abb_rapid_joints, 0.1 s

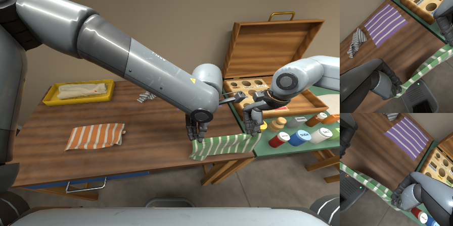R joints 103 107 -114 121 -81 71 -158, 366 -298 998, -58 -8 -81, 81 9 -58, 0, tips 16 39 124, 24 49 124, 6 50 124, -13 47 121. L joints 115 35 -96 122 106 -62 110, 342 -105 999, -58 -7 -81, -81 -9 58, 0, tips 16 -37 123, 24 -50 125, 6 -49 124, -13 -47 121. Torso joints 667. Base. Head 0 52. Camera 126 0 1415, 62 0 -79, 0 -100 0
T_ROB_R: MoveAbsJ [103.5,106.5,-113.7,120.9,-81.0,71.3,-158.0], vmax, fine, tool0;
T_ROB_R: g_MoveTo 0.0;
T_ROB_R: Set_thumb [15.5,38.5,123.6];
T_ROB_R: Set_index [23.7,49.3,124.5];
T_ROB_R: Set_middle [5.6,50.4,124.0];
T_ROB_R: Set_ring [-12.6,47.5,120.7];
T_ROB_L: MoveAbsJ [115.3,34.7,-96.3,122.5,105.9,-61.9,110.2], vmax, fine, tool0;
T_ROB_L: g_MoveTo 0.0;
T_ROB_L: Set_thumb [16.0,-37.0,123.2];
T_ROB_L: Set_index [23.7,-49.9,124.7];
T_ROB_L: Set_middle [5.6,-49.0,124.2];
T_ROB_L: Set_ring [-12.6,-47.5,120.9];
Set_torso [667.4];
Set_base [0.0,0.0,0.0];
Set_head [0.1,52.0];

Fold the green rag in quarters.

T_ROB_R: MoveAbsJ [103.0,107.9,-114.1,122.2,-80.5,74.5,-159.0], vmax, fine, tool0;
T_ROB_R: Set_thumb [21.1,68.4,109.7];
T_ROB_R: Set_index [21.8,32.2,116.2];
T_ROB_R: Set_middle [5.6,42.2,119.8];
T_ROB_R: Set_ring [-13.1,47.9,120.4];
T_ROB_L: MoveAbsJ [113.9,34.3,-94.9,123.3,108.9,-62.0,110.0], vmax, fine, tool0;
T_ROB_L: Set_thumb [20.1,-65.2,111.2];
T_ROB_L: Set_index [22.7,-32.2,116.8];
T_ROB_L: Set_middle [5.6,-41.0,119.9];
T_ROB_L: Set_ring [-12.4,-47.0,120.7];
Set_base [0.1,0.0,0.0];
Set_head [0.2,51.9];
